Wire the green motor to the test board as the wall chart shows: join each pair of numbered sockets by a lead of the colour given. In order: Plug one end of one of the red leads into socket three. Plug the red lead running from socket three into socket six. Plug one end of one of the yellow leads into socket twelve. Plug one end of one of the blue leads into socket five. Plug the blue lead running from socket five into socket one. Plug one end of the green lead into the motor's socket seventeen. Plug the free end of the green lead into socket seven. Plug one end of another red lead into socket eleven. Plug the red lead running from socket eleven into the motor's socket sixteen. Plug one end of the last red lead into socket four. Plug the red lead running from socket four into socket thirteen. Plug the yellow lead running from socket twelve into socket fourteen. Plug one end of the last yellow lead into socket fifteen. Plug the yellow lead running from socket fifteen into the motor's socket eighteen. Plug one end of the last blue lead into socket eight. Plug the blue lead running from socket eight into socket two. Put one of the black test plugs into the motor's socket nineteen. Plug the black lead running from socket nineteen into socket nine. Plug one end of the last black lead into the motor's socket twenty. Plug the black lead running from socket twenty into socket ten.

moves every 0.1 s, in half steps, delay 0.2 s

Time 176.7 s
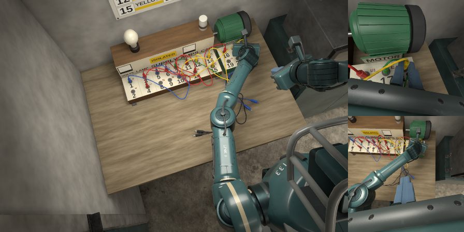C570 R561697359476584549584493553000e650653333 L556778440506564577600500491011e523731329

L498524501495498499500
L497534499493498500500
L496542500
L495542499496498500500
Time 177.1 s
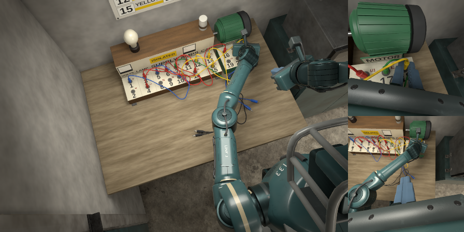C570 R561697358476584549584493553000e650653333 L556778440506564577600500492011e524731329

L495538496500498500500
L495536496493500500500
L494532501482500501500
L497530502478498501500
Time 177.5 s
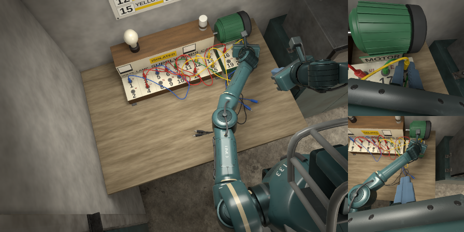C570 R562697358476584549584493553000e650653333 L556779440506561579600500492011e524732329

L495528503488498503500
L496528498500500500500
L498516497506502499500
L500504496506502499500e444498503
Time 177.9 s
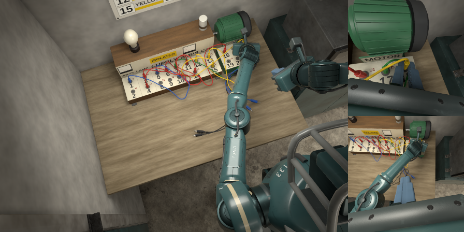C570 R562697357476584549584493553000e650653333 L556779440505567574600500493011e535730329

L501502497
hold
hold
hold
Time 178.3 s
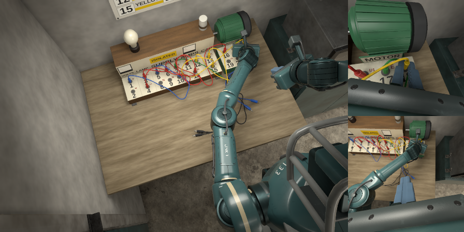C570 R562698359476584549584493553000e650654333 L556779440506564577600500492011e523730330

hold
L502496499
L501488502
L503472501
L505456501
L511448503
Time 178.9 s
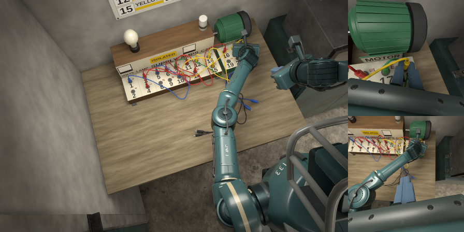C570 R561697359476584549584493553000e650653333 L556779440506564576600500492011e524730330

L515450503
L523458503
L523468503
L518478503
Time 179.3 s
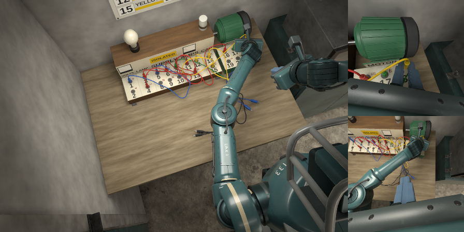C570 R561697359476584549584493553000e650653333 L557770440506564576600500492011e523725330

L510488501
L504494502
hold
hold
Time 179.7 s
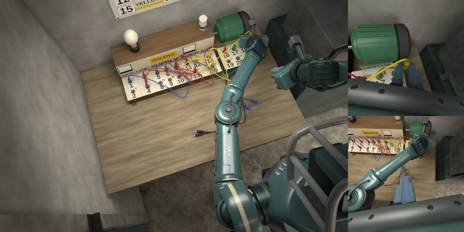C570 R562697359476584549584493553000e650653333 L561764441507564576600500492011e526722331

hold
L505510509501502502500
L509522516
L509534511
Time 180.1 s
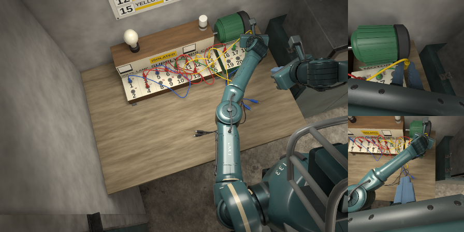C570 R561697359476584549584493553000e650653333 L561764441506564576600500492011e527722331

L503526505
hold
hold
hold
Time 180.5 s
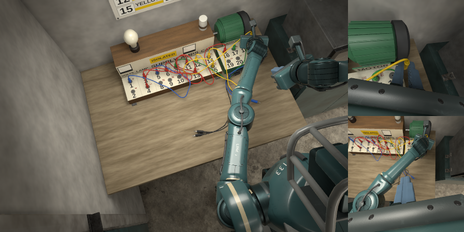C570 R562698359476584549584493553000e650653333 L563769443507564576600500491011e538725329

L498514497
L499526494
L497532495499498498500
L498526497
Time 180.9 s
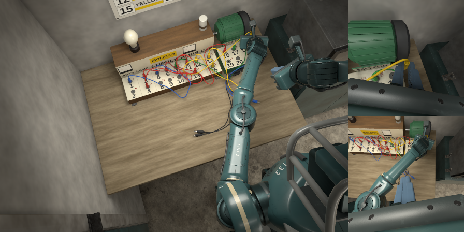C570 R561697359476584549584493553000e650653333 L563769443507564577600501491011e538725329

L493516495
L482506492
L472502488
L470500485
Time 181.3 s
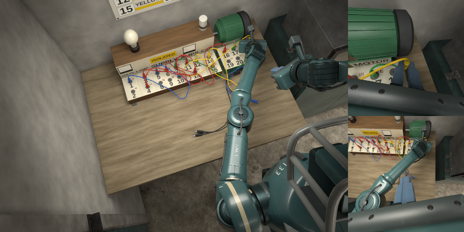C570 R562697359476584549584493553000e650653333 L562775442507564576600500492011e536728329

L475500480
L480500477
L486502476
L490500478
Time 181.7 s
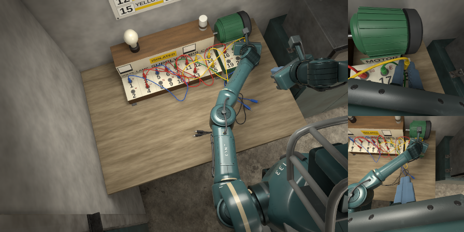C570 R561698359476584549584493553000e650653333 L556775439506564577600500492011e521728330

L495500487
hold
L504500511
L509498523
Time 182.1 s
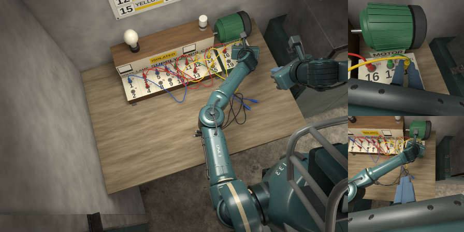C570 R561698359476584549584493553000e650653333 L554775435506564577600500492011e512727329

L511496526
L506496522
L504498514
hold
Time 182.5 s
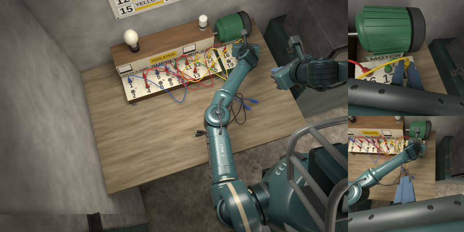C570 R561698359476584549584493553000e650653333 L555775438506564576600500492011e518728330

hold
hold
L515498505
L529496513
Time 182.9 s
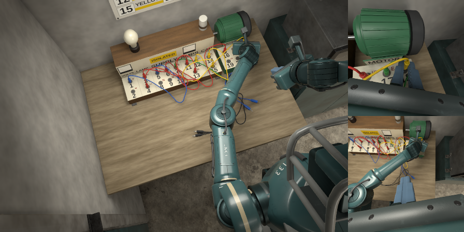C570 R561697359476584549584493553000e650653333 L555775440506564576600500492011e522728330

L534498515
L527506510
L515514503
L506516499
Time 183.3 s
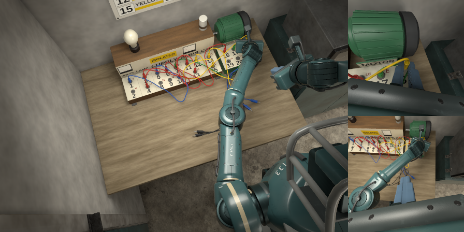C570 R561697359476584549584493553000e650653333 L559774442506564576600500492011e532728330

hold
hold
hold
hold
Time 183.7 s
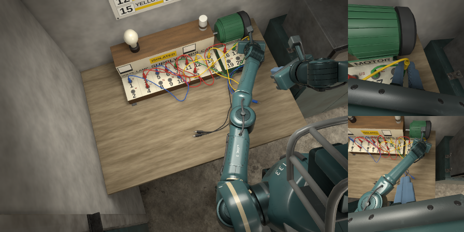C570 R561698359476584549584493553000e650653333 L561777442506564576600500492011e539729328

hold
hold
L500506500
L500510500
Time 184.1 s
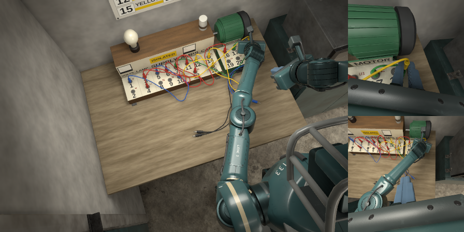C570 R561698359476584549584493553000e650653333 L561777442506564576600500492011e539729328

hold
L502508499500500500500
hold
hold
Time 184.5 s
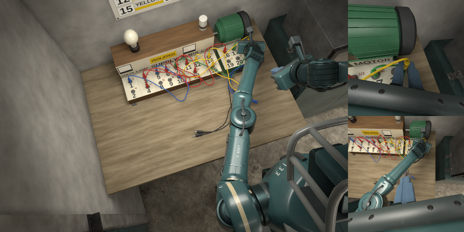C570 R561697358476584549584493553000e650653333 L561777442506564577600500492011e539729328

L501494497
L500482493
L504478479
L512486461
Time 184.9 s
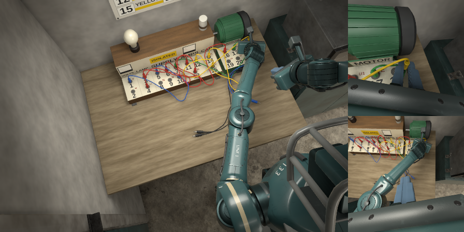C570 R562698359476584549584493553000e650653333 L561777442506564577600500492011e536729329

L514498457
L510502466
L506504483
L503502494
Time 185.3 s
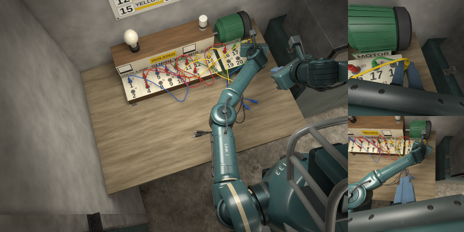C570 R561697359476584549584493553000e650653333 L563774435506563577600500492011e521726330

hold
hold
L500484500497500499500
L499468498
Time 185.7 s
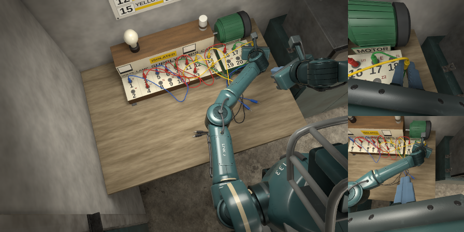C570 R561697359476584549584493553000e650653333 L564774433506564577600500492011e519726330

L501456490
L510458481
L525476472
L534502467
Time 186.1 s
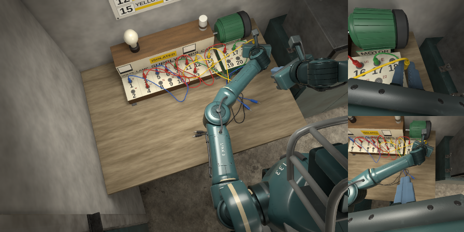C570 R562698359476584549584493553000e650653333 L564769432507565576600499492011e517723330

L529530474
L516548484
L507550492
L502538496
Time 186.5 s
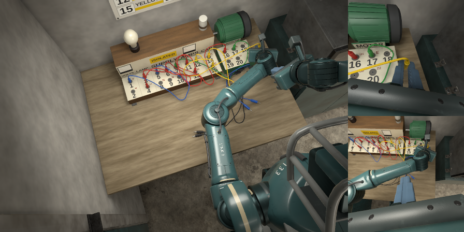C570 R562697359476584549584493553000e650653333 L570769426506564576600500492011e515722330

L502520499
hold
hold
hold
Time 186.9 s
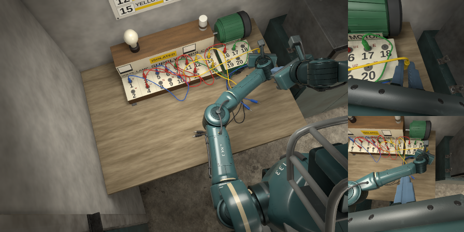C570 R561698359476584549584493553000e650653333 L571776425506564576600499492011e517727330

L484500505
L468500509
L453502511
L449502511
L442502508
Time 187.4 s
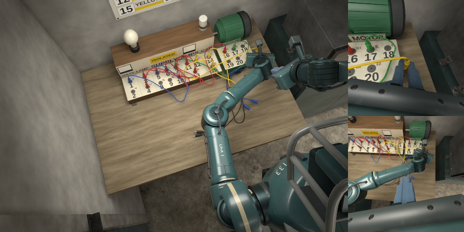C570 R562698359476584549584493553000e650653333 L568776426506564576600499492011e515727330

L440502505
L441500497
L442500492
L444500486
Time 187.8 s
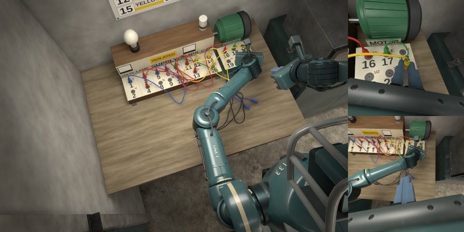C570 R562698359476584549584493553000e650653333 L556777428506564576600500492011e507727328

L446500483
L453500483
L464500486
L487500494
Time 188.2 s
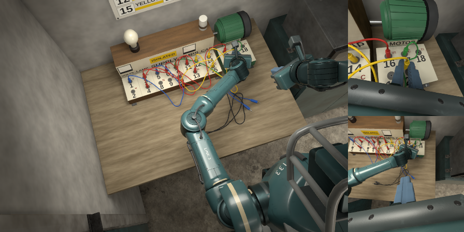C570 R561698359476584549584493553000e650653333 L544776425507564576600499492011e496726325

L509500504
L530500512
L543498519
L552498525e560498523
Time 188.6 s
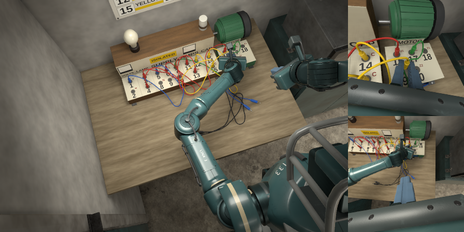C570 R561698359476584549584493553000e650653333 L541776423507564576600499492011e492726323

L555498531e569498523
L554496538e576500519
L547496542
L531496542
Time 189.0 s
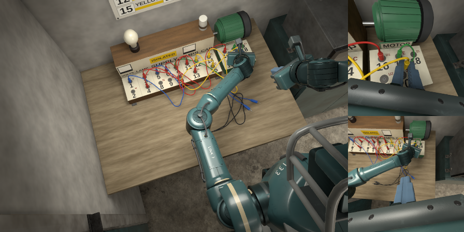C570 R561698359476584549584493553000e650653333 L549776428507565576600499492011e504726328

L513498539
L501498530
L497498518
L496498509
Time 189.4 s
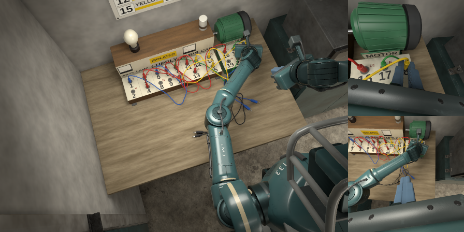C570 R562697359476584549584493553000e650654333 L558776437506565576600500492011e520727330

hold
hold
hold
L494502501
